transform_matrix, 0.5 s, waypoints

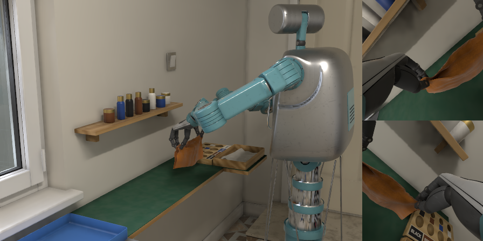R 522 -35 169, 9 0 -100, 100 -1 9, 0, tips 16 37 125, 23 48 125, 5 47 125. L 523 159 156, 9 0 -100, -100 0 -9, 1, tips 15 -41 123, 21 -56 125, 4 -57 124. Base. Camera -365 1806 678, 46 -86 -21, -88 -47 -1
right matrix: 0.005 0.996 0.093 0.522 1.000 -0.005 0.002 -0.035 0.003 0.093 -0.996 0.169; gripper: 0.000; thumb: 0.016 0.037 0.125; index: 0.023 0.048 0.125; middle: 0.005 0.047 0.125
left matrix: 0.005 -0.996 0.093 0.523 -1.000 -0.004 0.003 0.159 -0.002 -0.093 -0.996 0.156; gripper: 0.001; thumb: 0.015 -0.041 0.123; index: 0.021 -0.056 0.125; middle: 0.004 -0.057 0.124
base: 0.000 0.000 0.000

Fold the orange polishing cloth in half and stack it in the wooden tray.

right matrix: 0.005 0.992 0.127 0.538 1.000 -0.005 0.004 -0.068 0.005 0.127 -0.992 0.185; thumb: 0.017 0.058 0.117; index: 0.019 0.035 0.118; middle: 0.005 0.041 0.121
left matrix: -0.004 -0.993 0.122 0.538 -1.000 0.004 -0.002 0.126 0.002 -0.122 -0.993 0.162; gripper: 0.000; thumb: 0.017 -0.056 0.117; index: 0.020 -0.044 0.120; middle: 0.004 -0.054 0.122
